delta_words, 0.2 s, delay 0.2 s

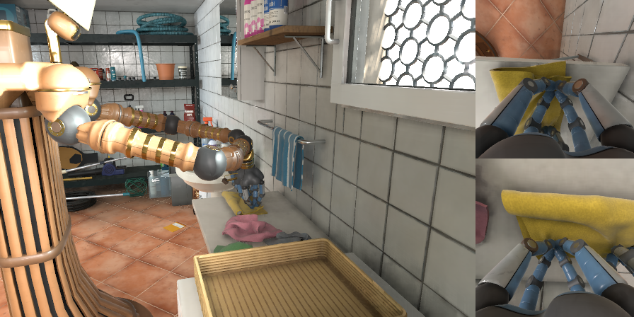R 61 585 1436, 14 99 6, 42 -12 90, 2, tips 0 -10 179, 9 0 178, -1 11 178, -13 3 180. L 31 585 1584, 14 99 5, 42 -11 90, 6, tips 0 12 179, 11 2 176, -1 -14 178, -16 -1 180. Base. Camera 611, 0 25 97, 100 1 0

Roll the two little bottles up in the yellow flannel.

R right 7 down 2 near 1 tipaway 0 close 2t500515491i479499486m501479487r524497485 L right 12 down 1 away 2 tipaway 0 close 6t500485490i483498489m501522486r524501484 B500500500
